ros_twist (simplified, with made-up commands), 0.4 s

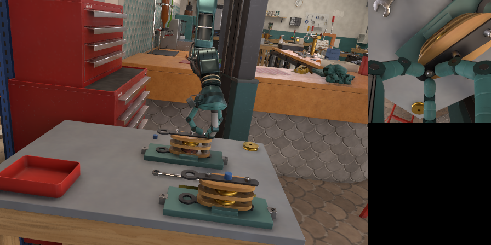R 203 478 940, 0 0 -100, 0 -100 0, 19, tips 0 -18 137, 15 9 136, -15 9 137. Base. Camera 544 1287 1277, -29 -90 -33, -96 28 10

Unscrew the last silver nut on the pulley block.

twist: {linear: {x: 0.001, y: 0.000, z: 0.001}, angular: {x: 0.00, y: 0.01, z: -0.06}}
gripper: {position: 0.013}
thumb: {thumb_x: 0.000, thumb_y: 0.013, thumb_z: 0.000}
index: {index_x: -0.011, index_y: -0.005, index_z: 0.000}
middle: {middle_x: 0.012, middle_y: -0.007, middle_z: 0.000}
cmd_vel: {linear: {x: 0.000, y: 0.000}, angular: {z: 0.000}}
